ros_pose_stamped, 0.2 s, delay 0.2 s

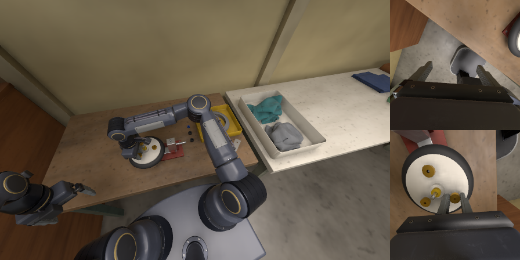R 418 125 898, 0 0 -100, -94 35 0, 25. L 252 338 991, 0 0 -100, 36 -93 0, 110. Base. Camera 40 -27 1508, 55 -23 -80, -38 -92 0
right_pose: {position: {x: 0.4175, y: 0.1246, z: 0.8977}, orientation: {x: 0.571, y: -0.821, z: 0.000, w: 0.000}}
right_gripper: {position: 0.0247}
left_pose: {position: {x: 0.2520, y: 0.3383, z: 0.9912}, orientation: {x: 0.984, y: 0.181, z: 0.002, w: 0.001}}
left_gripper: {position: 0.1100}
base: {forward: 0.0000, left: 0.0000, turn_left: 0.000}

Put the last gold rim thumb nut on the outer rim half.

right_pose: {position: {x: 0.4174, y: 0.1250, z: 0.8880}, orientation: {x: 0.571, y: -0.821, z: 0.000, w: 0.000}}
right_gripper: {position: 0.0000}
left_pose: {position: {x: 0.2520, y: 0.3382, z: 0.9913}, orientation: {x: 0.984, y: 0.181, z: 0.002, w: 0.001}}
